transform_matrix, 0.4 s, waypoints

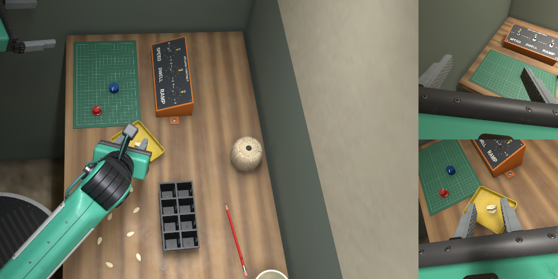R 497 -146 114, 59 51 -63, 66 -75 1, 38. L 468 208 172, 92 -10 -38, -14 -99 -7, 110. Camera 263 -571 1090, 35 31 -89, 80 -59 11
right matrix: 0.469 0.660 0.586 0.497 0.422 -0.751 0.508 -0.146 0.776 0.009 -0.631 0.114; gripper: 0.038
left matrix: 0.372 -0.137 0.918 0.468 -0.121 -0.988 -0.098 0.208 0.920 -0.074 -0.384 0.172; gripper: 0.110

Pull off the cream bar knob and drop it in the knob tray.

right matrix: 0.467 0.662 0.586 0.490 0.424 -0.749 0.509 -0.153 0.776 0.011 -0.631 0.133; gripper: 0.039
left matrix: 0.372 -0.136 0.918 0.468 -0.120 -0.988 -0.098 0.209 0.920 -0.074 -0.384 0.171
